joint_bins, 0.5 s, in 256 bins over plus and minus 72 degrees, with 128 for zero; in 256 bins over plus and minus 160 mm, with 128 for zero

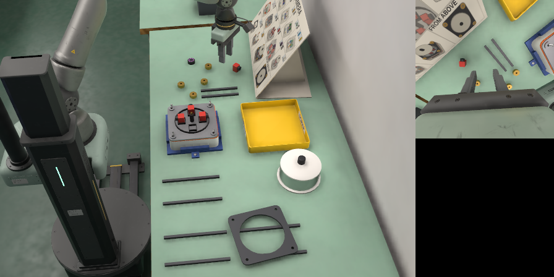R joints 43 35 -46 84 25 72 34, 201 -536 923, -1 0 -100, -81 59 1, 38. Torso joints 383. Base. Camera -1079 -398 1912, 67 -3 -74, -8 -100 -3

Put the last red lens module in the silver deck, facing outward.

131 147 132 107 138 131 149 88 128 128 128 128
